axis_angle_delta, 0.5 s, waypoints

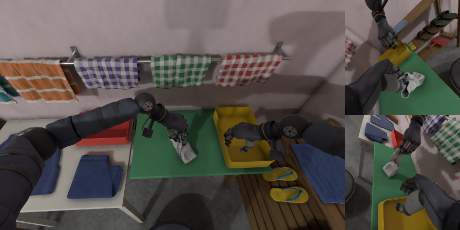R 433 -252 972, 0 0 -100, 53 84 0, 37, tips 15 21 124, 21 74 125, 4 73 125, -13 74 122, -28 76 109. L 471 -23 972, 0 -6 -100, 4 100 -6, 0, tips 19 -48 122, 18 -61 127, 4 -50 124, -13 -48 121, -27 -50 109. Base. Head 0 50. Camera 127 0 1534, 64 0 -77, 0 -100 0

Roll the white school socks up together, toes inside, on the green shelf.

right position: -0.3 -2.9 0.5; rotation: -0.49 0.87 -0.07 0.1; thumb: 0.0 0.0 0.0; index: 0.0 0.0 0.0; middle: 0.0 0.0 0.0; ring: 0.0 0.0 0.0; little: 0.0 0.0 0.0
left position: -0.1 -3.0 4.7; rotation: 0.02 0.00 1.00 4.4; thumb: 0.1 -2.6 -1.5; index: 0.2 2.6 -1.1; middle: 0.1 0.5 -0.3; ring: 0.0 0.0 0.0; little: 0.0 0.0 0.0
base: 0.0 0.0 0.0
head: 0.1 0.0
